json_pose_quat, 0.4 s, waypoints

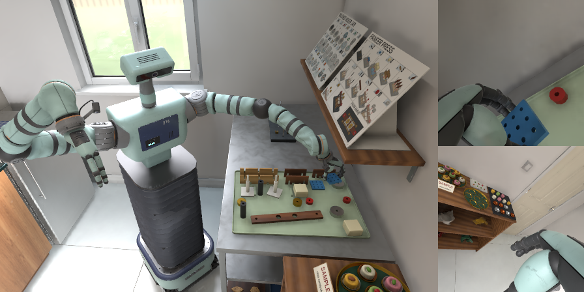R 453 -325 437, 0 0 -100, 100 0 0, 81, tips 13 -10 103, 18 89 104, 3 90 105. L 659 499 90, 0 -1 -100, -38 -92 1, 51, tips 13 -7 105, 20 -71 105, 6 -72 105. Base. Camera 1079 -389 874, -67 48 -57, 61 79 -4
{"right": {"position": [0.453, -0.325, 0.437], "rotation": [0.000, 0.707, 0.707, -0.002], "gripper": 0.081, "thumb": [0.013, -0.010, 0.103], "index": [0.018, 0.089, 0.104], "middle": [0.003, 0.090, 0.105]}, "left": {"position": [0.659, 0.499, 0.090], "rotation": [0.003, 0.981, -0.194, 0.000], "gripper": 0.051, "thumb": [0.013, -0.007, 0.105], "index": [0.020, -0.071, 0.105], "middle": [0.006, -0.072, 0.105]}, "base": [0.000, 0.000, 0.000]}

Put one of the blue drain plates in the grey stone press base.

{"right": {"position": [0.456, -0.327, 0.436], "rotation": [-0.001, 0.707, 0.707, 0.000]}, "left": {"position": [0.660, 0.498, 0.089], "rotation": [0.002, 0.981, -0.196, -0.001], "gripper": 0.037, "thumb": [0.013, -0.019, 0.104], "index": [0.019, -0.064, 0.105], "middle": [0.006, -0.067, 0.104]}, "base": [0.037, -0.035, 0.192]}
